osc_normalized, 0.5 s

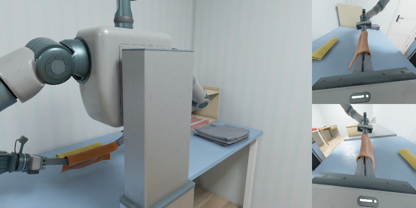R 320 -117 108, -5 95 -30, 97 -3 -25, 5. L 323 105 110, -4 -95 -31, -97 -4 24, 5. Base. Camera -556 467 563, 68 -70 -22, -71 -70 1

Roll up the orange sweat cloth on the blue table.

[0.029, 0.001, -0.137, 0.001, -0.020, 0.000, 0.93, 0.029, 0.003, -0.142, -0.004, -0.008, 0.001, 0.93, 0.000, 0.000, 0.000]
